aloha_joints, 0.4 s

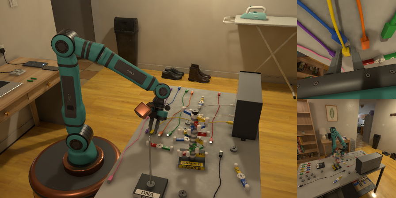R joints -13 -3 126 -25 71 127, 527 14 17, -11 -43 -90, 97 -24 0, 24. Base. Camera 917 -1151 897, -29 82 -49, 95 32 -2
[-0.220, -0.054, 2.194, -0.430, 1.245, 2.217, 0.22, 0.000, 0.000, 0.000]

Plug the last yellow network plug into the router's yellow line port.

[-0.219, -0.055, 2.194, -0.430, 1.246, 2.217, 0.00, 0.000, 0.000, 0.000]
